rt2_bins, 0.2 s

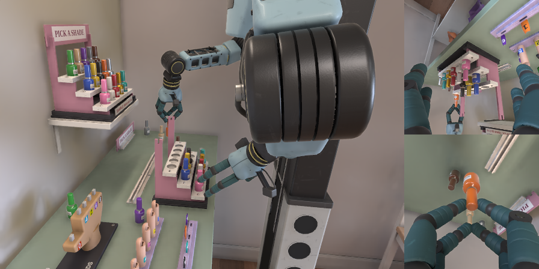R 319 -330 166, 12 -27 -95, 91 42 -1, 9, tips 19 -12 131, 19 13 131, -19 6 128, -19 -6 128. L 93 76 153, 41 -49 -77, 76 65 0, 112, tips 19 66 131, 19 -66 131, -19 -66 131, -19 66 131. Base. Camera 127 686 511, 5 -93 -37, -100 -8 6

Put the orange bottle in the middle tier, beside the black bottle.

0 90 143 133 130 127 149 255 128 128 128 128 128 128 128 128 128 128 128 128 128 128 128 128 128 128 0 128 128 128 128 128 128 128 128 128 128 128 128 128 128 128
